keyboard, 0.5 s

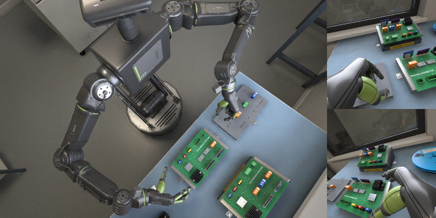R 10 738 -85, 55 53 65, 76 -1 -65, 96, tips 15 -12 123, 21 106 124, 4 106 125, -13 107 122, -28 104 102. L 224 765 182, -29 88 -38, -79 0 61, 15, tips 15 -26 124, 15 -68 125, 6 -44 74, -10 -40 66, -21 -40 59. Base. Camera 842, -6 96 28, 100 6 0

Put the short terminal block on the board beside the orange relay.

L> d47 f34 w48 e1 x1
